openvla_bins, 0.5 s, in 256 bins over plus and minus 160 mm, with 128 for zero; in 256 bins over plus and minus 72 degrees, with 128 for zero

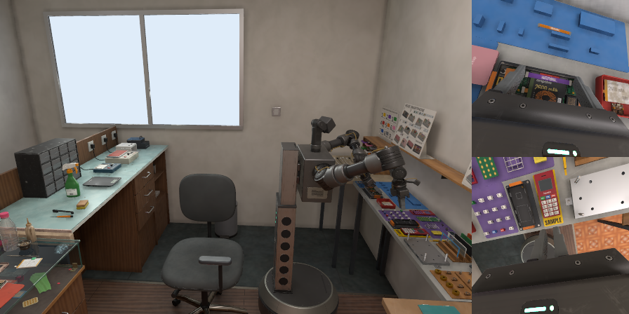R 900 268 1669, 25 93 27, -7 29 -95, 13. L 1014 231 2209, 71 69 15, -8 29 -95, 92. Base. Camera 1754, 0 -96 -29

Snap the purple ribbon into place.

128 128 128 128 128 128 30 129 124 127 128 128 128 213 128 128 128
